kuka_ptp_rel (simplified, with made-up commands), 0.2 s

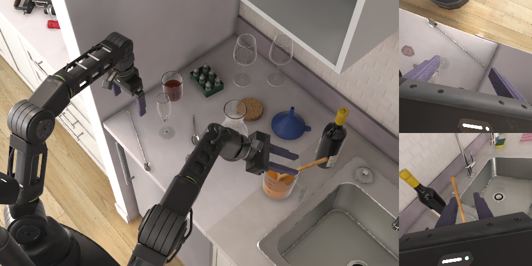R joints -31 34 -15 86 -80 64 -69, 692 -244 241, 57 -67 -47, -80 -59 -13, 37. L joints -21 24 -33 76 -7 80 -8, 546 305 184, 0 0 -100, 0 100 0, 110. Torso joints 549. Camera -24 -557 1527, 40 38 -84, 69 -73 -1

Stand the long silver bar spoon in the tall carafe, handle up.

R: PTP_REL {A1 -1.32, A2 -3.99, A3 -0.25, A4 5.19, A5 -1.01, A6 0.65, A7 1.40}
R: GRIP(54.8)
L: PTP_REL {A1 0.08, A2 0.11, A3 0.01, A4 -0.12, A5 0.06, A6 0.03, A7 -0.05}
